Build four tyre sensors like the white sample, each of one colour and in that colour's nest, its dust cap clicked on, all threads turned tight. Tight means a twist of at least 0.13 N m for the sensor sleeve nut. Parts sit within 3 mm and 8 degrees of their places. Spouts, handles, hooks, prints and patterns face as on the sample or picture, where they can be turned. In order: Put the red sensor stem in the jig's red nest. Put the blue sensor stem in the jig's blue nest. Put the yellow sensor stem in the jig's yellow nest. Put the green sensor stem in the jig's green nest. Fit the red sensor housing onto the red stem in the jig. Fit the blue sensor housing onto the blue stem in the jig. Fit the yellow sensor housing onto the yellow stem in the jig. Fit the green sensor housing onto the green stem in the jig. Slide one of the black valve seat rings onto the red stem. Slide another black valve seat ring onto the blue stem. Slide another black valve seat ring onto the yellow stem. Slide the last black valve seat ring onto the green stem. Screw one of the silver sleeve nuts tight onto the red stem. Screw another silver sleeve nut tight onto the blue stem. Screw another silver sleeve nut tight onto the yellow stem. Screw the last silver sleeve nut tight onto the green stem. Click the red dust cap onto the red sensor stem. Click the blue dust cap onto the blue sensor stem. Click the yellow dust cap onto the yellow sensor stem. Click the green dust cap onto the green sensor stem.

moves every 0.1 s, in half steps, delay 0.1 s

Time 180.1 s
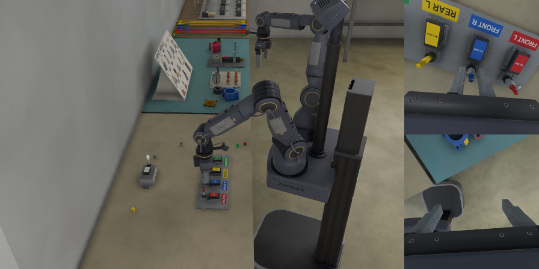C534 R572734761500600500542500591110e632666712 L495784582500600500516500401022e551674561

L502498500498448502500
L504498500500416500500
L502498500502396500500
L502498498500386500500
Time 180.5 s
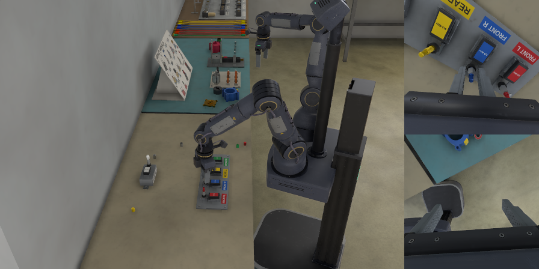C534 R572734761500600500542500591110e633666712 L495784582500600500547500412022e551673562

L502498500500382500500
L502498500500380500500
L502498500500384500500
L502498500500382500500
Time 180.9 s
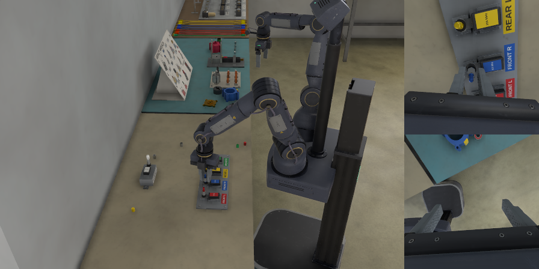C534 R572734761500600500542500591110e633666712 L495784582500600500599500484022e551672565

L502498500500382500500
L500498500500382500500
L500498500500382500500
L502500500500382500500
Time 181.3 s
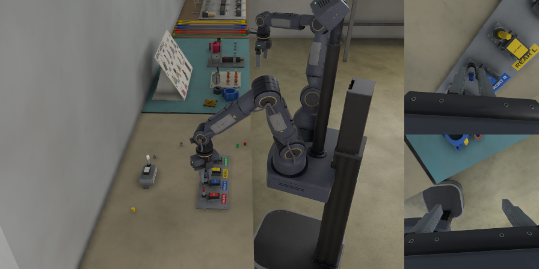C534 R572734761500600500542500591110e633666712 L495783582501600500578500563022e550671567

L502500498500382500500
L502498500500384500500
L502498500500382500500
L502498500500382500500e502498502
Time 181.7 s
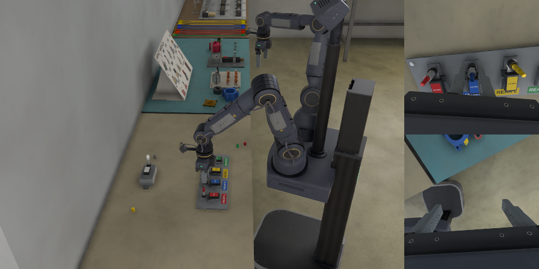C534 R572734761500600500542500591110e633666712 L495783582501600500506500600022e550671569

L502498500500382500500
L502498498500382500500
L502498500500384502500
L502498500500384502500
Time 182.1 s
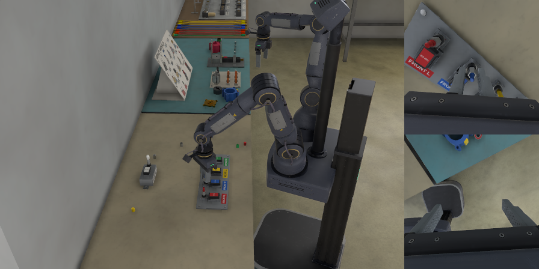C534 R572734761500600500542500591110e633666712 L495783582501600500429500570022e551670570

L502498500500384500500
L502500498500382500500
L502500498500384500500
L502498500500388500495
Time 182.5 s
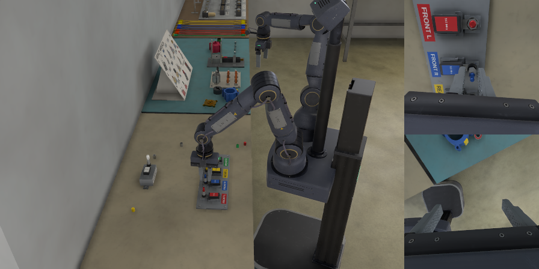C534 R572734761500600500542500591110e633666712 L496783582500600500400500506022e551670572

L500498500500398500500
L502498500500426500500
L502500498500464500500
hold
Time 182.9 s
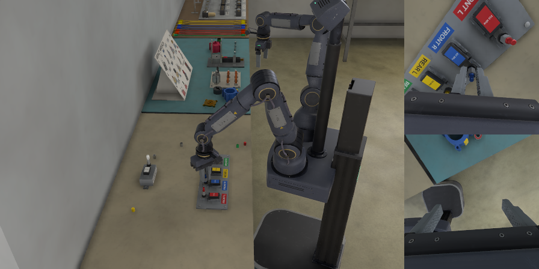C534 R572734761500600500542500591110e633666712 L495783582500600500421500438017e550669574

hold
L502498500500502502491
hold
L502498500500500500500
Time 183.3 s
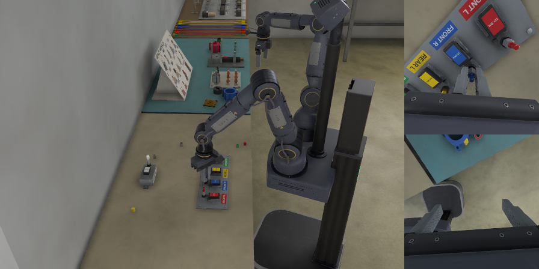C534 R572734761500600500542500591110e633666712 L496783582500600500422500437012e551669574

hold
L502500500500524500500
L502500500500568500500
L502500500500600500500
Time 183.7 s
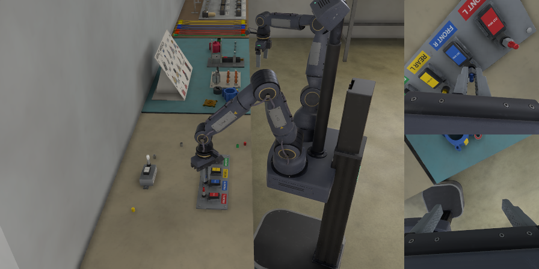C534 R572734761500600500542500591110e633666712 L495783582500600500415500447012e551669573

L502500500500612500500
L502500500500618500500
L502500500500618498500
L502500500500618498500
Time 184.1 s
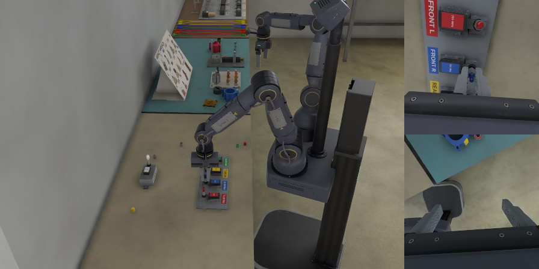C534 R572734761500600500542500591110e633666712 L495783582499600500401499513012e551670572

L504500500500618498500
L504500500502620500500
L504500500500618500500
L504500500500616498500
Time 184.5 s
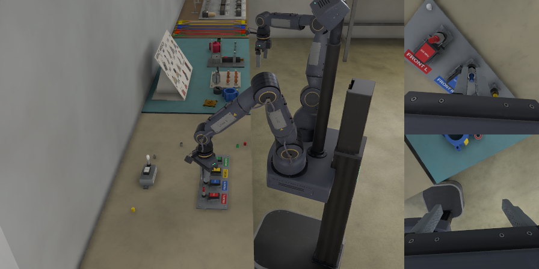C534 R572734761500600500542500591110e633666712 L495783582500600500445500583012e551670570

L504502500498618498500
L504502498500618498500e497506484
L504502498500616500500
L504502498500618500500
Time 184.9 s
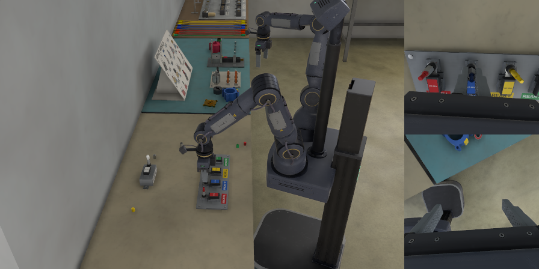C534 R572734761500600500542500591110e633666712 L495783582500600500523500597012e551671568

L504502498498616500500
L504502498498620498500
L502502498500620498500
L502502498500616500500
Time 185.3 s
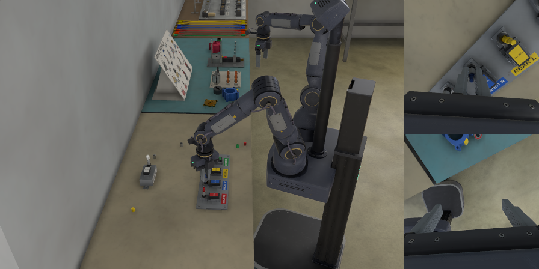C534 R572734761500600500542500591110e633666712 L495783582500600500588500547012e551672566

L502502498500618500500
L502502498498620500500
L502502498500616500500
L502502498500616502500
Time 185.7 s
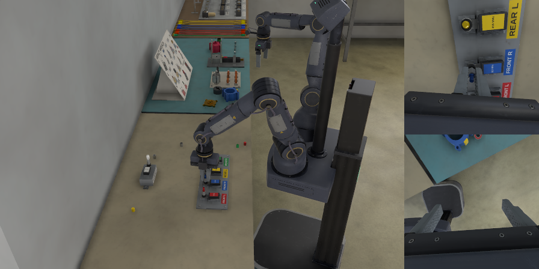C534 R572734761500600500542500591110e632666712 L496784582500600500590499456012e551673564

L502502498500616502500
L500502498500614500500
L500502498500616500500
L500502498500590500500
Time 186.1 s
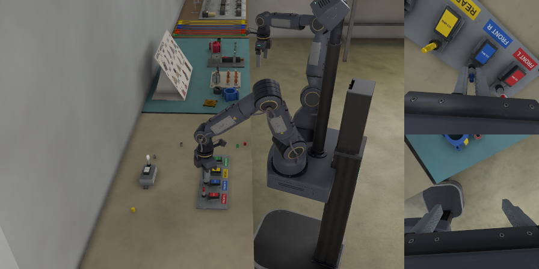C534 R572734761500600500542500591110e632666712 L496784582500600500538500408012e551673562

L502502498500546502500
hold
hold
hold
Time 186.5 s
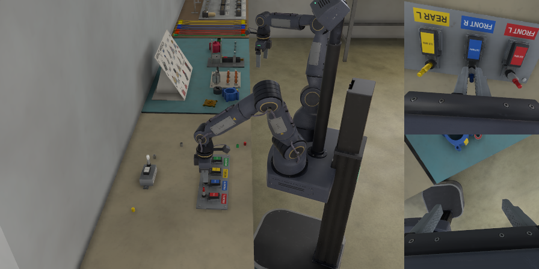C534 R572734761500600500542500591110e632666712 L496784582499600500498500400012e551673561

L500502500500498500510
hold
hold
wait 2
L502500498
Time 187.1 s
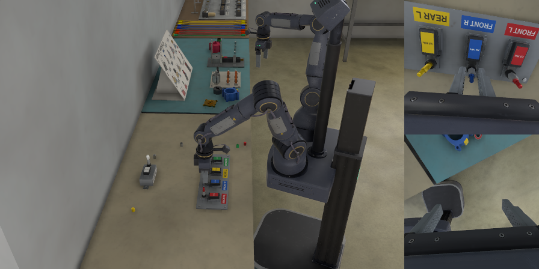C534 R572734761500600500542500591110e632666712 L495784582500600500498500400022e551674561

L502498498500480500500
L502498498500448500500
L502498500500416500500
L502498500500396500500
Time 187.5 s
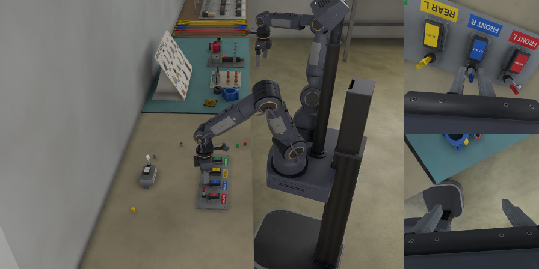C534 R572734761500600500542500591110e633666712 L495784582500600500521500402022e551673562

L502498500500386500500
L502498500500382500500
L502498500500382500500e500498502
L502498500500382500500
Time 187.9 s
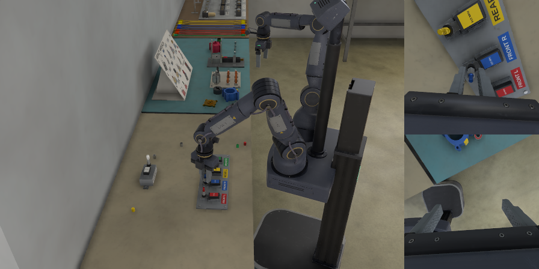C534 R572734761500600500542500591110e633666712 L496784582500600500585500448022e551673564

L502500498500382500500
L500500500500384500500
L502498500500382500500
L502498500500382500500
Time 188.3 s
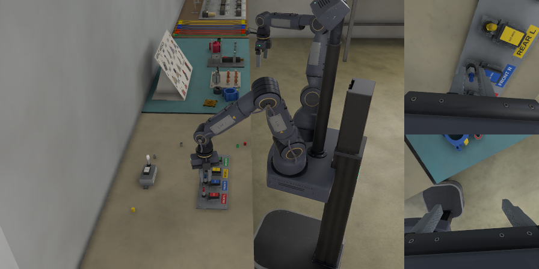C534 R572734761500600500542500591110e632666712 L495784582501600500596500529022e550672565

L502498500500384500500
L502498500500380500500
L502498500500380500500
L502498500500380500500
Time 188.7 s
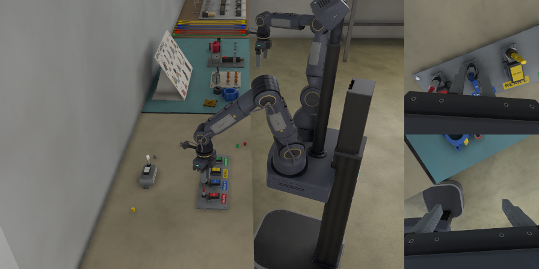C534 R572734761500600500542500591110e633666712 L496784582501600500543500590022e550671567

L502498500500382500500
L502498500500382500500
L502498498500382500500
L502500500500384500500
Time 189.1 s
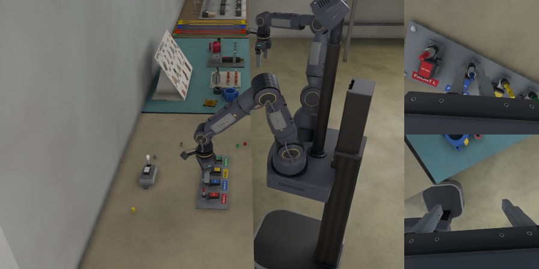C534 R572734761500600500542500591110e633666712 L496784582501600500451500587022e550671569

L500500500500384500500
L500498500500384500500
L502498498500382502500
L502498498500384502500
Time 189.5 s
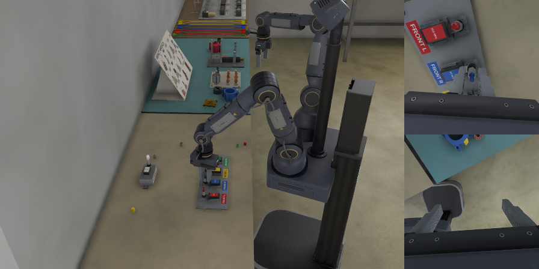C534 R572734761500600500542500591110e633666712 L495784582500600500403500523022e550670572

L502498500500390500495
L502498500500398500500e498500502
L502500500500424500500
L502500498500462500500
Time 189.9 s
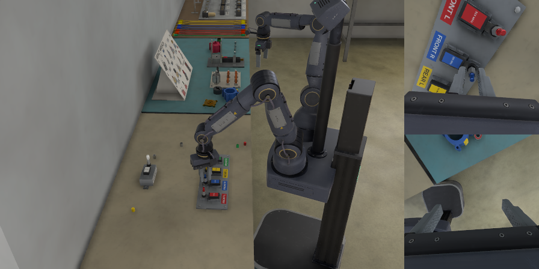C534 R572734761500600500542500591110e633666712 L495783582500600500411500455019e550670572

hold
L502498500
L502498500500502500492
hold
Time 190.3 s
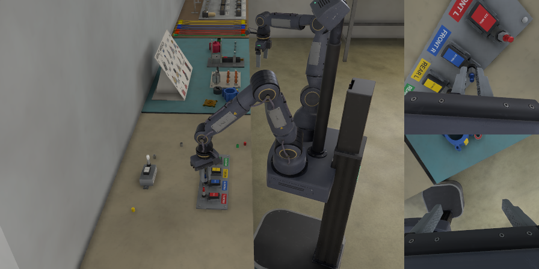C534 R572734761500600500542500591110e633666712 L495783582500600500413500451013e550670573

hold
hold
L502500500500518500497
L502500500500552500497
L502500500500584500497
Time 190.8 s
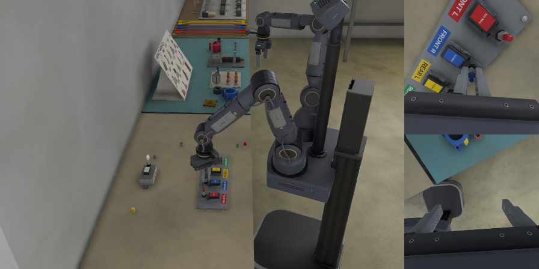C534 R572734761500600500542500591110e633666712 L495783582500600500408500460012e550670572

L502500500500604500497
L502500500500612500497
L502500500500618500497
L502500500500618500505
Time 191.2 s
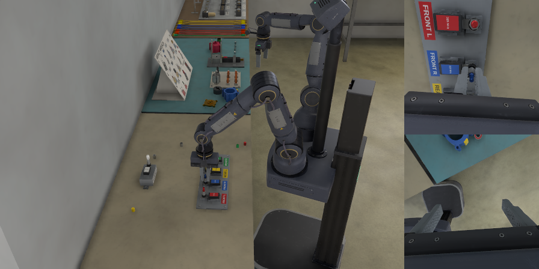C534 R572734761500600500542500591110e632666712 L495783582500600500403500522012e550670571

L504500500500618500500
L504502500500616498500
L504502498500618498500
L504502498500618498500
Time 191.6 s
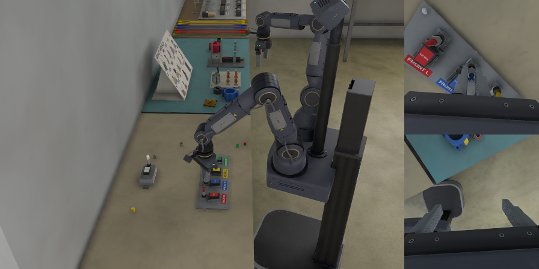C534 R572734761500600500542500591110e632666712 L495784582500600500451500587012e551670569

L504502498500620500500
L504502498500618498500
L504502498500618498500
L504502498498618498500
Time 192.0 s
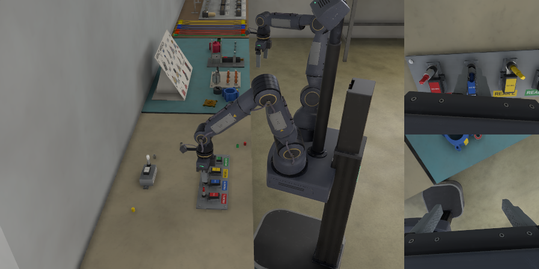C534 R572734761500600500542500591110e633666712 L495784582500600500532500595012e551671567

L504502498498618500500
L504504498500618500500
L504504498500618500500
L502504498498616500500
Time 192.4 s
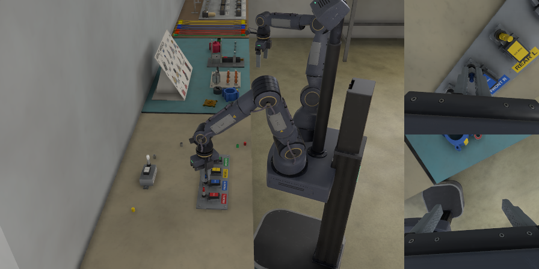C534 R572734761500600500542500591110e633666712 L495784582500600500596500529012e551672565

L502504498498618500500
L502504498500620498500
L502504498500620500500e499508484
L502504498500616500500
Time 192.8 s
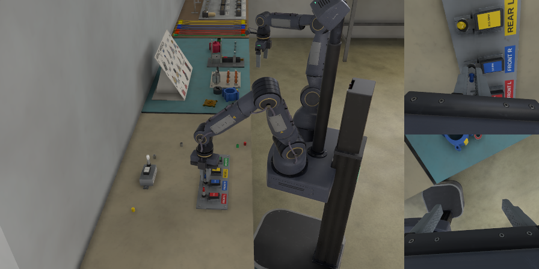C534 R572734761500600500542500591110e632666712 L495784582500600500590500457012e550672564

L502504498500618500500
L502504498500612500500
L502504498500602500500
L502504498500572500500
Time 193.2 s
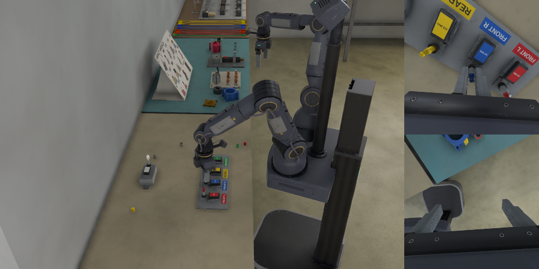C534 R572734761500600500542500591110e632666712 L496784582500600500530500405012e551674561

L502504498500538500500
hold
hold
L502502498500498500510
